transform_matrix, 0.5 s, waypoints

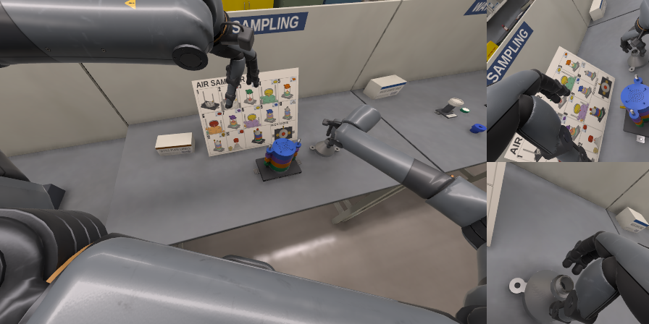R 675 -257 71, 0 0 -100, 98 -18 0, 54, tips 17 11 123, 27 82 125, 6 82 125, -13 40 67. L 501 96 354, 2 0 -100, -94 34 -1, 96, tips 17 10 123, 29 -103 124, 6 -104 124, -13 -40 66. Base. Camera 122 14 586, 57 12 -81, 20 -98 0
right matrix: 0.178 0.984 0.001 0.675 0.984 -0.178 0.001 -0.257 0.001 0.000 -1.000 0.071; gripper: 0.054; thumb: 0.017 0.011 0.123; index: 0.027 0.082 0.125; middle: 0.006 0.082 0.125; ring: -0.013 0.040 0.067
left matrix: -0.337 -0.941 0.015 0.501 -0.941 0.337 0.004 0.096 -0.009 -0.013 -1.000 0.354; gripper: 0.096; thumb: 0.017 0.010 0.123; index: 0.029 -0.103 0.124; middle: 0.006 -0.104 0.124; ring: -0.013 -0.040 0.066
base: 0.000 0.000 0.000

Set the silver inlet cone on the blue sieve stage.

right matrix: 0.165 0.986 0.010 0.676 0.986 -0.165 -0.001 -0.257 0.001 0.010 -1.000 0.065; gripper: 0.044; thumb: 0.017 0.017 0.123; index: 0.027 0.077 0.125; middle: 0.006 0.077 0.125
left matrix: -0.337 -0.941 0.015 0.502 -0.941 0.337 0.004 0.096 -0.009 -0.013 -1.000 0.354; index: 0.028 -0.103 0.125
